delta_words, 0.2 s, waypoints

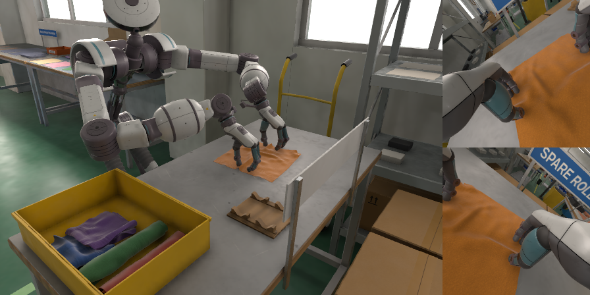R 100 594 1127, 0 100 -1, 81 0 -59, 36, tips 21 29 154, 30 86 155, 6 86 154. L 233 594 1316, 0 100 0, -81 0 58, 40, tips 21 -26 153, 30 -87 154, 6 -85 154. Base. Camera 1465, 0 42 91, 100 -1 0

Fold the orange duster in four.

R down 2 tipaway 0 close 15t500508500i500491500m500493501 L right 1 down 3 tipaway 0 close 14t500492499i500506500m500508500 B500500500
